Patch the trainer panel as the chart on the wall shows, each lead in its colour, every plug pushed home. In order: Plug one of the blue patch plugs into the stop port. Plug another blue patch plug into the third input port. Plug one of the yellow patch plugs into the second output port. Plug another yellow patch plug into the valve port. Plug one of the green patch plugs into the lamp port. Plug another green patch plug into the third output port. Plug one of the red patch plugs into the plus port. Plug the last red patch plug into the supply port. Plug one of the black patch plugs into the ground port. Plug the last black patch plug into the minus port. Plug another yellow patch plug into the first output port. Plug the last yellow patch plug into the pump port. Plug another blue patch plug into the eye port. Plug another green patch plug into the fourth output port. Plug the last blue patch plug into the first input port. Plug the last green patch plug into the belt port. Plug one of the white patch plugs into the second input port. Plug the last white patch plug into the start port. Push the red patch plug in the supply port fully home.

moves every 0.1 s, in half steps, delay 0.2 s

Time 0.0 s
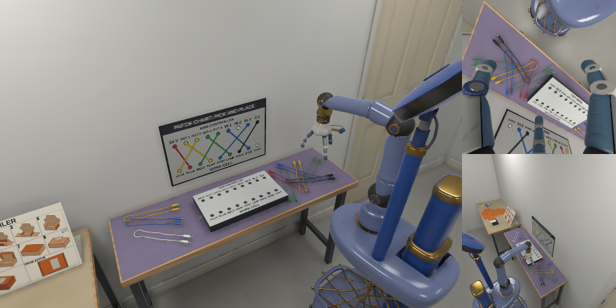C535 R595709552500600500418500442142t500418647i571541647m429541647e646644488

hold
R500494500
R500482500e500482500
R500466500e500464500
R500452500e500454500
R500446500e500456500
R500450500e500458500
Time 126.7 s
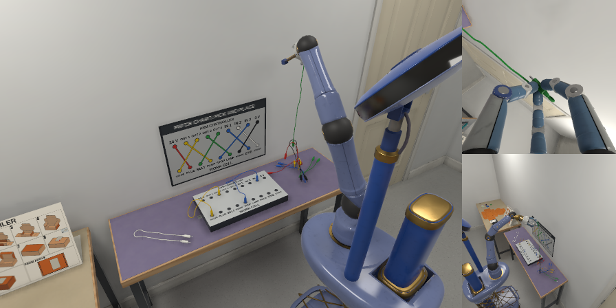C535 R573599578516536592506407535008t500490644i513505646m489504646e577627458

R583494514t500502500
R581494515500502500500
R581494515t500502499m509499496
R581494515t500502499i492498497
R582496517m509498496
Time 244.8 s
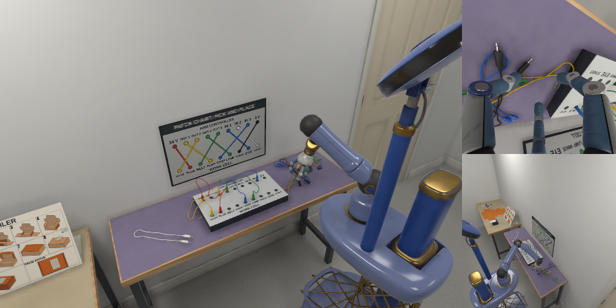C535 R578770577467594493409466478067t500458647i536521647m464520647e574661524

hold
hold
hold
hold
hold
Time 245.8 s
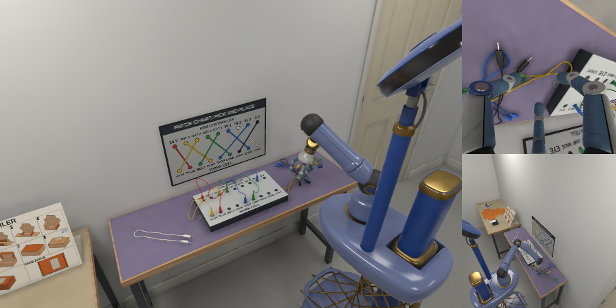C535 R578769577467594492408466479066t500458647i536521647m464520647e575659523

R505504520463548485500t500512500i489494500m511494500e495544534
R506502521466548481500t500506500i495497500m505497500
R504504522467548479500t500505499i494496498m506496498
R505504520467546479500t500502500i498499500m502498500
R505504520468546476500i498499499m502499499
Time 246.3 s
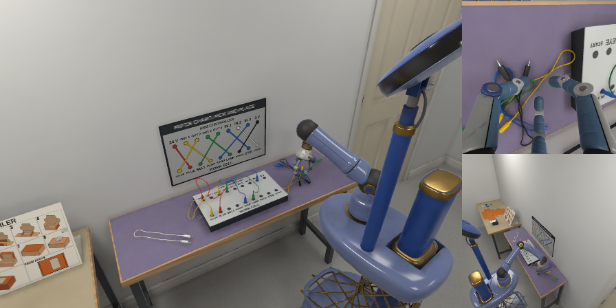C535 R580770582473593476405479524038t500473647i523514647m477514647e572670531

R505504520469548473500t500506498i492496497m508496497e509552536
R505504520470548472500t500502500i499499500m501499500e512552537
R505502520470546472500t500502499i498499499m502499499e516552537
R504502518471544470500t500506498i493496497m507496497e521548537
R504506518472544467500t500500501i500500501m500500501e525550537
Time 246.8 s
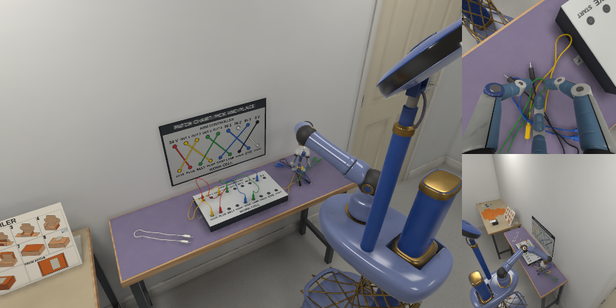C535 R581770586481589459423513563025t500479645i517510645m483510645e575682540

R504508516474542466500t500504499i495497499m505497499e534544541
R504508513473542464500t500497502i504502503m496503503e548530543
R504508513475542463500e554530545
R504510513477540462500e556534541
R503516510477538462500m498501501e556548537
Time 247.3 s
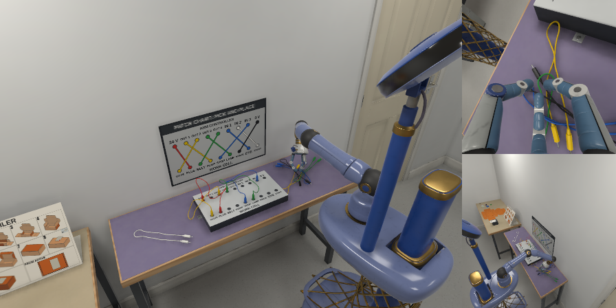C535 R582772590489581443461550578019t500481645i515508645m486508645e583694550

R500522504481532467500e548550529
R500528500487522475500e530548516
R500518500494512487500
hold
hold
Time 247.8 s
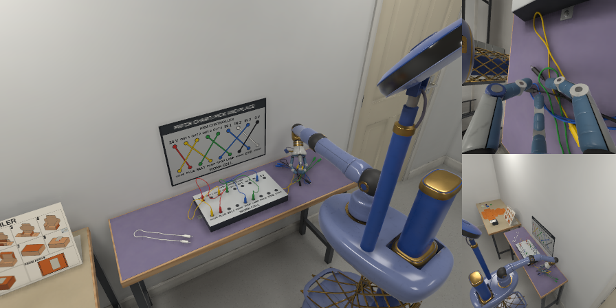C535 R583776592495572431505569572026t500479647i518510647m482511647e595706558

hold
hold
R499506476
R498516452502498499500
R497526445
R498534456502496499500
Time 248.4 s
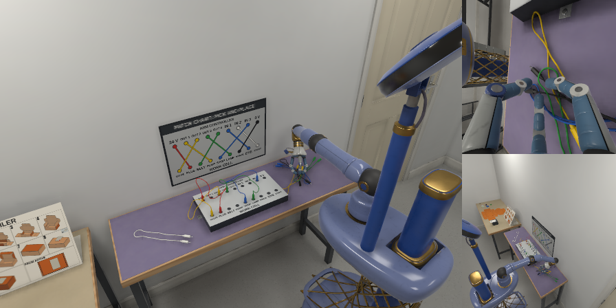C535 R583777591494572430505570571026t500479647i518510647m482511647e594705558

R500536473
R499528485
R501516493
R502512495
Ri500503500m496504501
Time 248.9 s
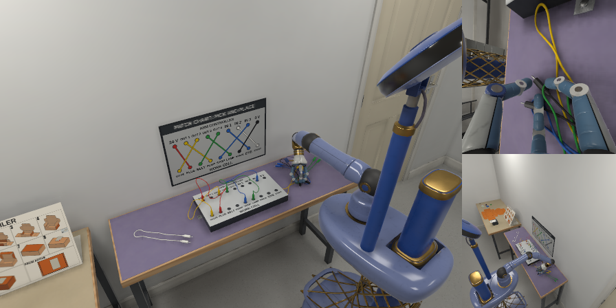C535 R582785581496573431504569572024t500479647i518509646m483508646e585701553

Ri500503501m495506502
Ri501504501m494507502
Rm494508503
Ri501505501m493509503
Rm493510504
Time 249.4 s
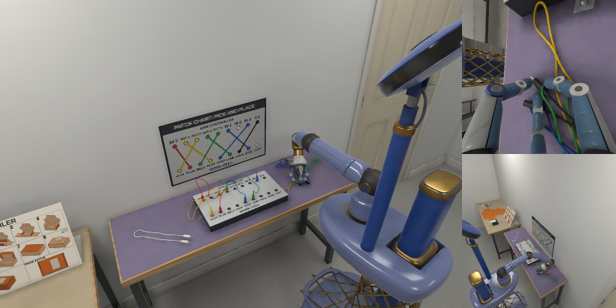C535 R582785581496573432504568573022t500479647i518509646m485506645e584701552

Rm492510504
Ri501505502m492510504
Rt500504500i498501501m499504502
R502508495t500505500i493497501m502501501
Rt500505500i496499500m503500501
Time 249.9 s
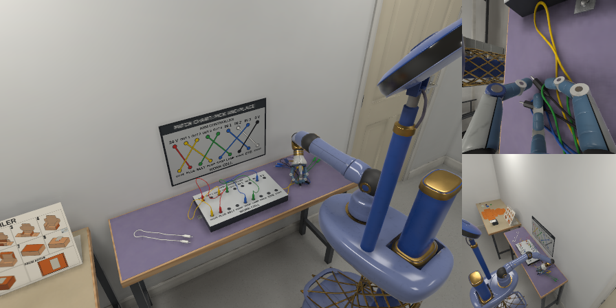C535 R582785581497573432504568573024t500479647i518509646m484508646e584701552

Rt500505500i495499500m503500501
R504508494t500505500i498501500m499503501
Rt500503499i493498498m503500499
Rt500505497i488495495m507498496
Rt500505497m508498497
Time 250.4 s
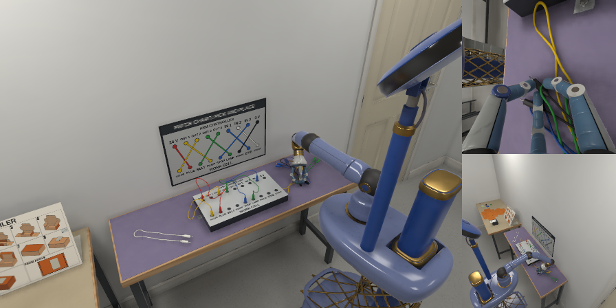C535 R582785581496573432504568573014t500486647i516507647m487505646e584701552

R502502495i490497496m506499498
R501492497500500500500
R499480498t500501500
R500468500i494499498
R500458500t500498501i496501499m502501499
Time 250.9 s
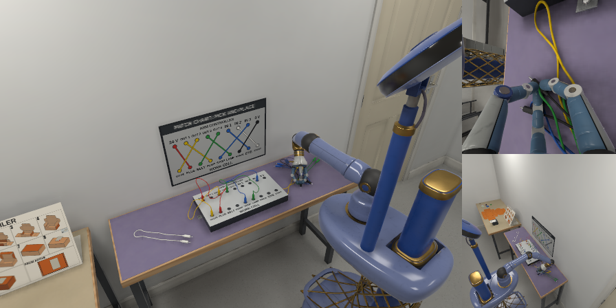C535 R583785580496573432504569573005t500491644i511503645m489504645e584700552

R500442500m502501500e492466488
R500438500e492466488
R500460500
Rt500501500i497499499m503499499
Ri496498499m504498498
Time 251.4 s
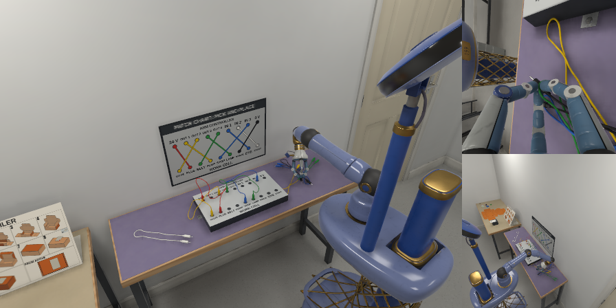C535 R583773580496573432504568573006t500489645i510505645m489505646e583692550

Rt500502499i495498498m505498497
Rt500502499i494498497m506497497
Ri495499498m506498498
Rt500500501i496499498m504499498
Ri497500499m504500499
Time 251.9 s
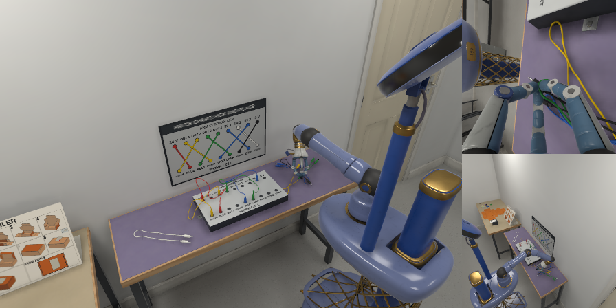C535 R583772580496573432504569573005t500491645i510504646m489504646e583692550

hold
Ri496499499
hold
Rm504499498
hold
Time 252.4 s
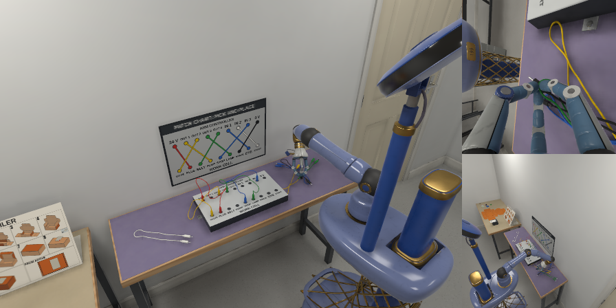C535 R583772580496573432504569573005t500491645i510504646m490505646e583692550

R500504496i497500499m503500499
R498518483t500499500i498500499
R496532470i498501499m502500499
R497540463t500498501i501502500m500501500
R498540465
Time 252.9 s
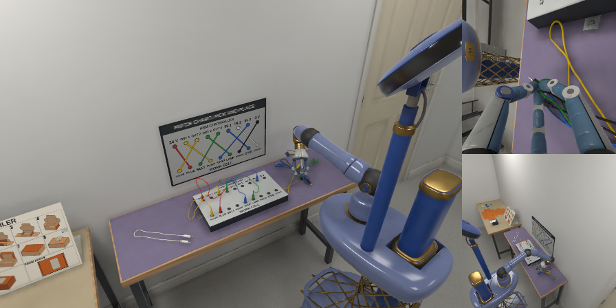C535 R583773579496573431505569573005t500491646i510504646m490505646e582692549

R499534471
R498528479
R499522485
R501514493
hold
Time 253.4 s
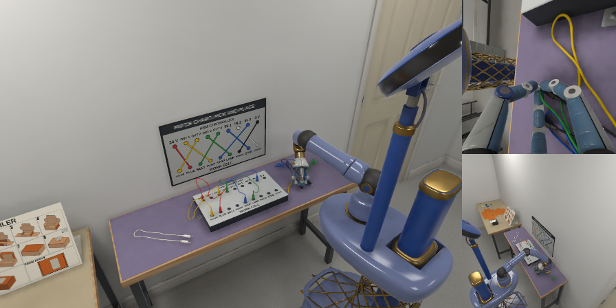C535 R582782571496573431505569573007t500489646i510506646m490506646e578693546

R499504498i499500500m499506502
Rm499506503
Rm498507503
R500502500t500496500i502502500m496510503
Rt500491500i508506500m490514503
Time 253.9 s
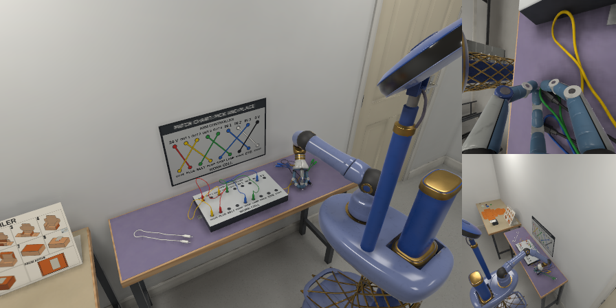C535 R582784570496573432504569573006t500489646i511506646m490502645e577693546

Rt500491500i510507500m488516503
Ri508505500m489516502
Ri503502500m492510500
Rm495507501
Ri499499500m496505501
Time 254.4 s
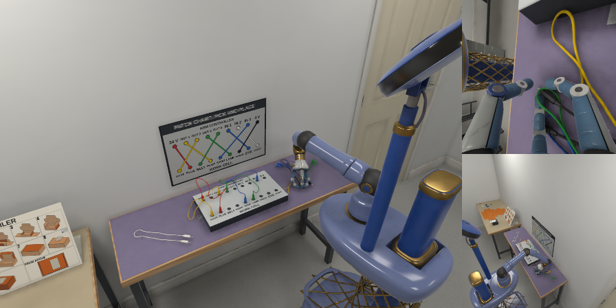C535 R582785570496573431505569573027t500480647i519511646m481512647e577693546

hold
R502498504m497504502
R503488514m497503502
R503478528m498502502
R504470534m501497500
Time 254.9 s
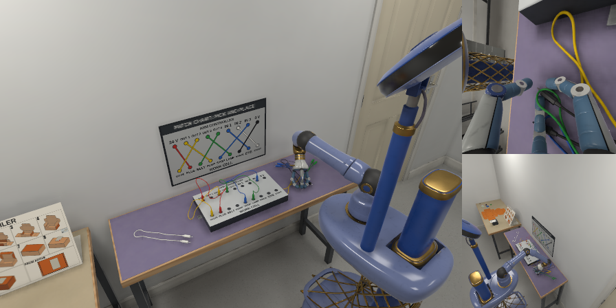C535 R582784570496573431505569573029t500479647i518511646m479514646e577693546

R503468537m504495499
R503468537e519508515
R502470535m503497499
R502480521
hold
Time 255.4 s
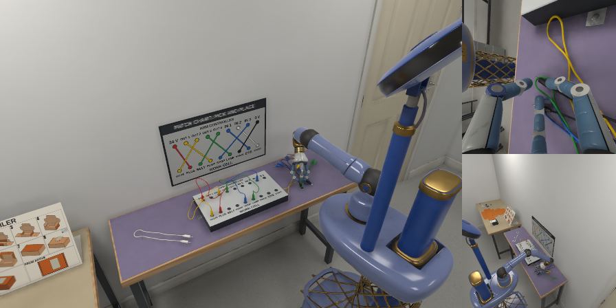C535 R583777578496573432504569573028t500479647i518511646m480512647e582694549

hold
hold
hold
R504490516503480501500
R508482534507460501500
R512482541507450501500
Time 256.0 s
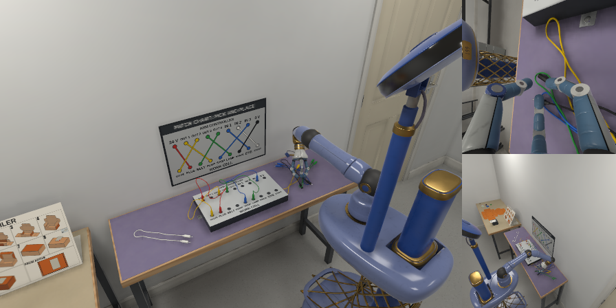C535 R583775581496573432504569573027t500479647i518511646m481511647e584694551

R511488539504448500500
R510502533499446498500
R508514525496450497500
R506526513496464497500
R504528504497480499500
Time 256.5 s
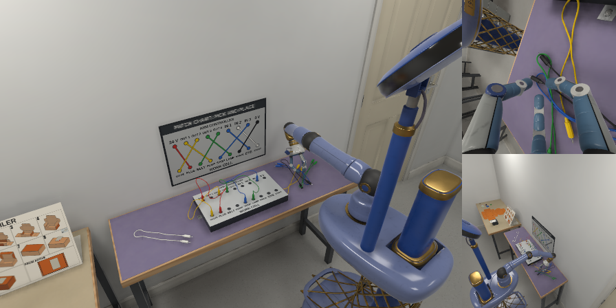C535 R586772591523575438473566570027t500479647i518511646m481511647e585701553

R503520501
R502508499500498500500
hold
hold
hold
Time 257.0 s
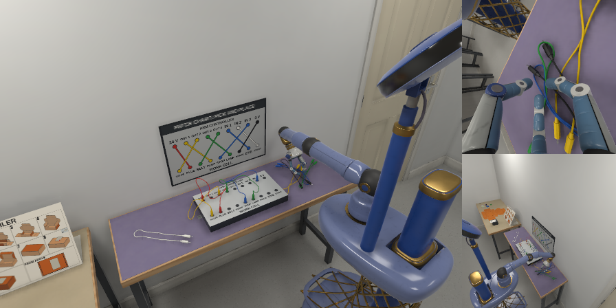C535 R588777593535574442462568563027t500479647i518511646m481511647e586708554

R513506478503494501500
R529514454505488502500e428438446
R531520446506486504500e430446441
R526528458506486504500
R518532473
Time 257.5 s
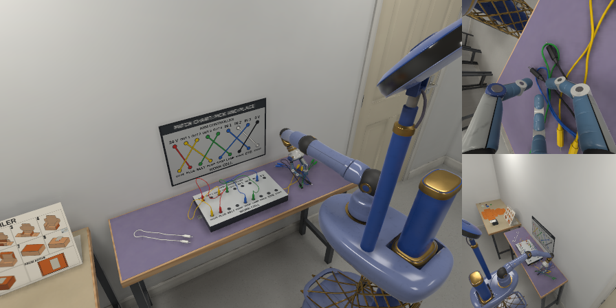C535 R590779588536575445458566562027t500479647i518511646m481511647e579701548

R510526484
R504516494
R501506497
R500504496500500500500
Ri500501501
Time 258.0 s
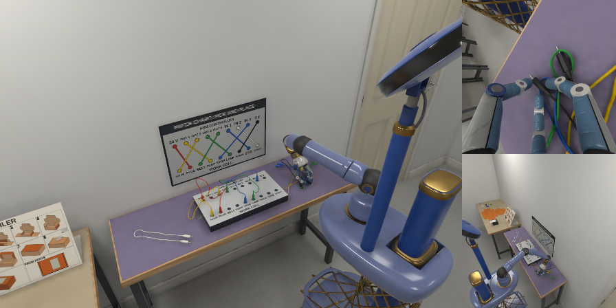C535 R594785582538577449454564562026t500479647i518510646m482510646e572698542

hold
Ri501501501
hold
Rm501502501
Rt500503500i498499501m502501501
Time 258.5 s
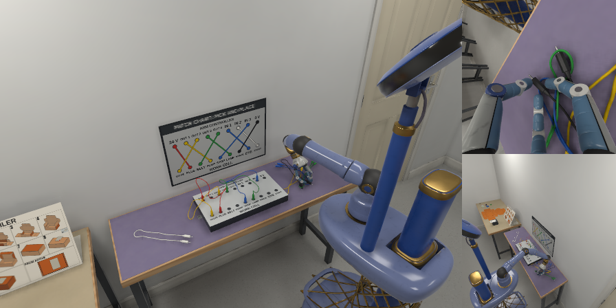C535 R594785582538577450453563562026t500479647i518510646m481510646e572698542

Rt500505500i496498500m507497500
R501504497m509496500
Rt500505500i495497500m500501500
R501504497t500505500i495497500
R500504496t500502499i497499499m505499498
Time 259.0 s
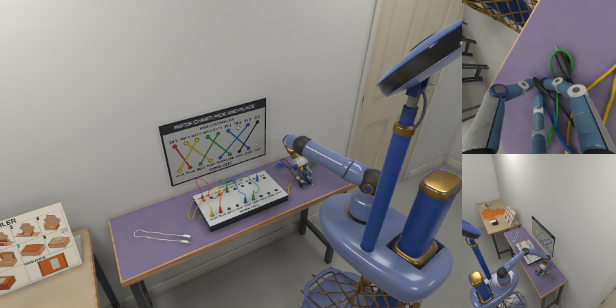C535 R594785582539577450453563562019t500483647i515508647m483508647e572698542

Rt500504498i494497496m510496497
Rt500501500i499499500m504500501
Rt500501500i498499499m502501499
R502492499t500504498i493497497m505499497
R502484499t500505498i491496496m507498496
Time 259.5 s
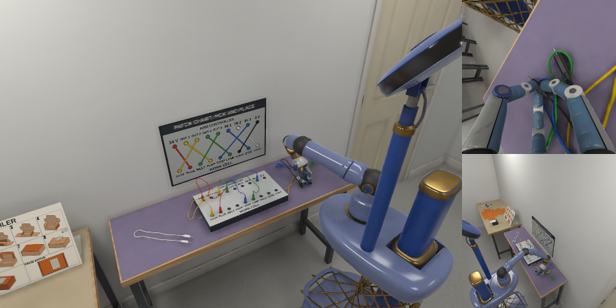C535 R594785582538577450453563562011t500488645i511505645m485507646e572698542

R500470500
R500460500
R500444500
R500436500
R500456500
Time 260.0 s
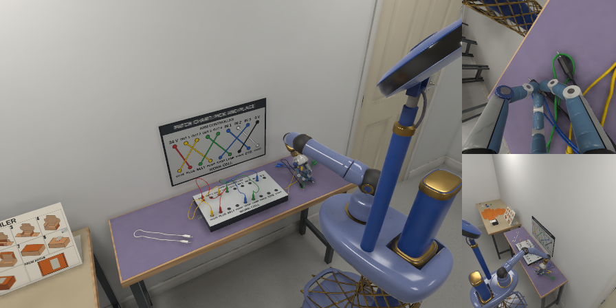C535 R594780581538577449453564562007t500492644i509504646m485507646e572694541

R500482500
R500498500
hold
hold
hold
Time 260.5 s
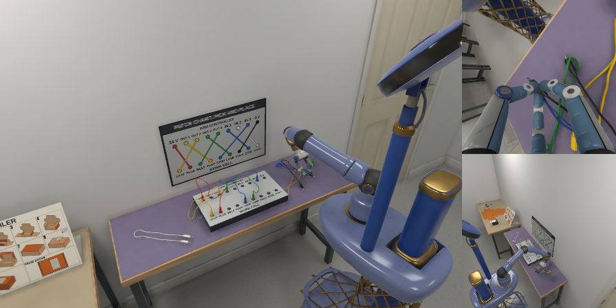C535 R594771582538577449453564562007t500492644i509504646m485507646e572688540

hold
hold
hold
hold
hold
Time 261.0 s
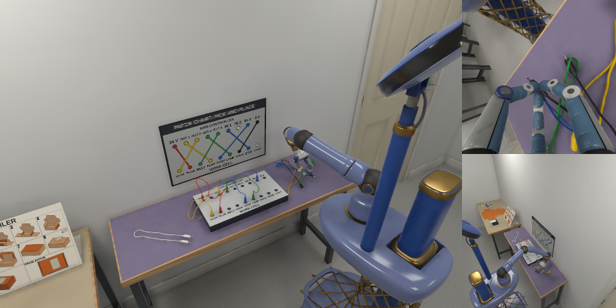C535 R594771581538577449454564562007t500492644i509504646m485507646e572688540

hold
hold
R506482499508492525500e503448483
R510464497517484552500e516396470
R513462494522480563500
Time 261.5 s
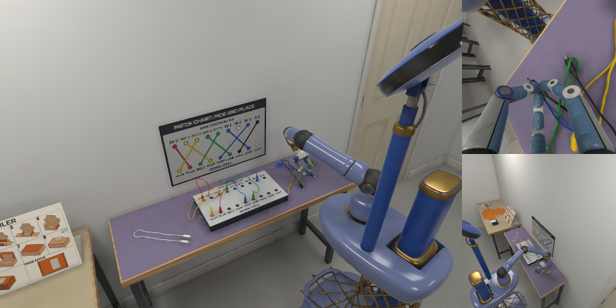C535 R594771582537578450452563561007t500492644i509504646m485507646e572688540

R512472496524480562500
R510478497527480558500
R512482496530478556500t500502499
R511484495531478554500m501499500e577422488
R512484496533478553500t500496502i504502502m498501504e581436493
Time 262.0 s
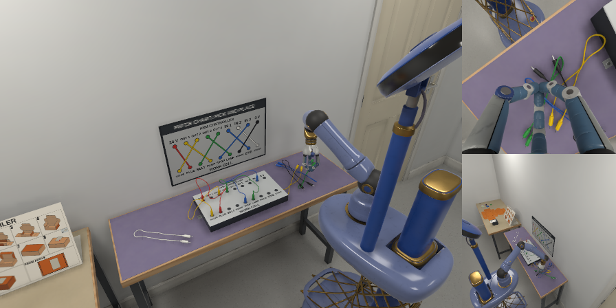C535 R596764581496596472419513558001t500492644i506504645m491505643e583661533

R512484496536478554500e589444498
R512482496540478554500t500497502i502501501m496502502e594456504
R510478497544478552500t500499501i502501501m500500501e589468507
R509472496542480548500e578482508
R507452496536484540500
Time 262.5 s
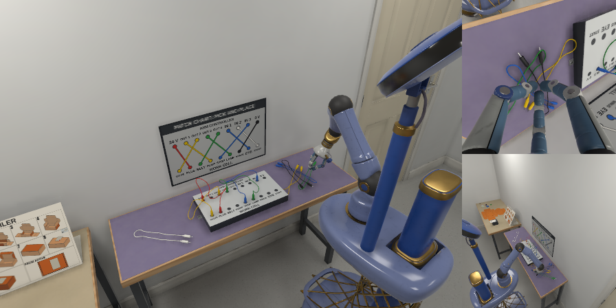C535 R597760581457590495416462538007t500489646i509505646m489506647e605644532

R506430499530490532500
R504412498516494519500
R504402498
R500396500
R500396500500500500500
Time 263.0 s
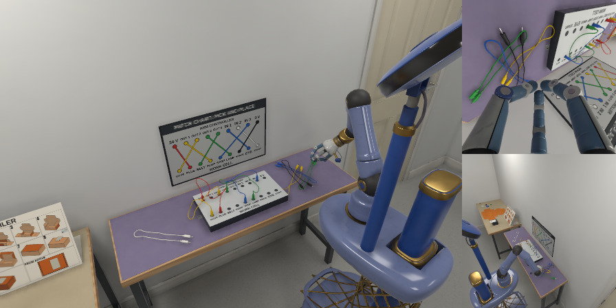C535 R598743581431571513430429513007t500489647i510506647m489506647e620637527

R500400500
R501400502
R501398502
R500394500
R500394500
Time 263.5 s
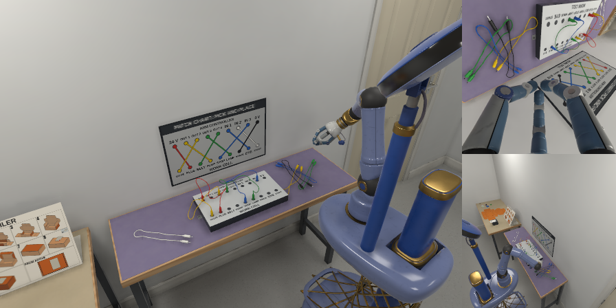C535 R599716581431571513430430513007t500489647i510506647m489506647e625627508

R499396503
R500398509
R501398515
R501400515
R500400513
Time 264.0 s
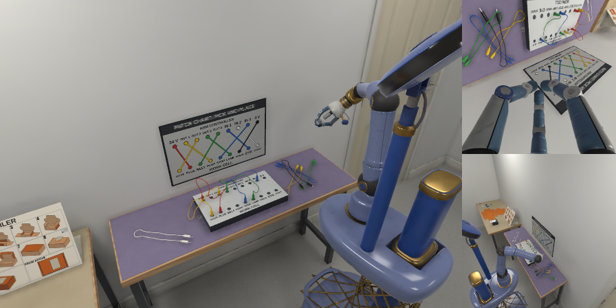C535 R599691581431571513430430513007t500489647i510506647m489506647e630624496

R499402507
R497404504
R496404497
R497406490
R497420486
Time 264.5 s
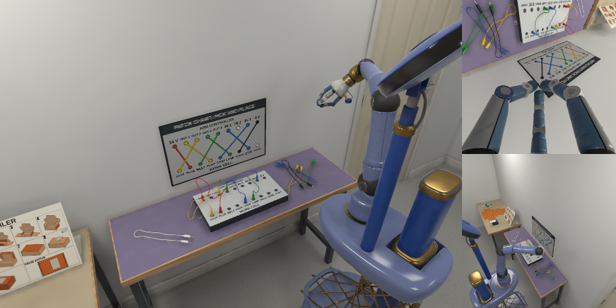C535 R599662584431571513430430513007t500489647i510506647m489506647e630623495

R497440486
R497468490
hold
hold
hold
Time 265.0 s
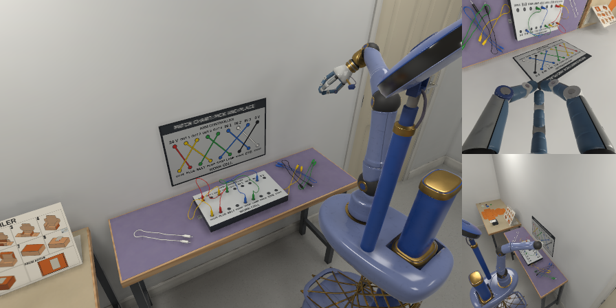C535 R599646581431571513430430513007t500489647i510506647m489506647e630623495

hold
R495534503491504496500t500497500i502502500m498501500
R487572506479508490500t500492500i507504500m493504500
R482604509471512483500t500490500i508505500m492504500
R479620511464514478500t500493500
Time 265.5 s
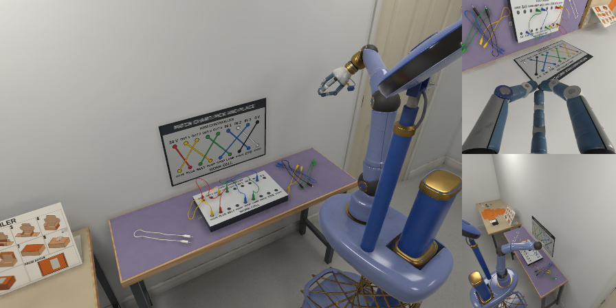C535 R598651581432573511429432517010t500487647i511506647m489507647e630623495

R478630509462516474500
R479632511464516473500e459514547
R478630509467516474500
R477630507469518473500
R478632509468518471500
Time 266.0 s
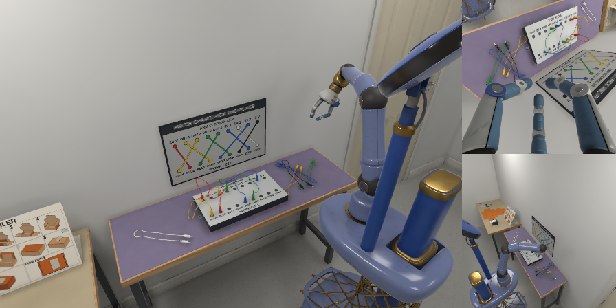C535 R593684583449586493422457545026t500479647i518511647m482510647e624626505

R478632509467518470500
R477630512469520469500
R477628512473520469500e433560567
R478626509474520466500
R478630509472520462500
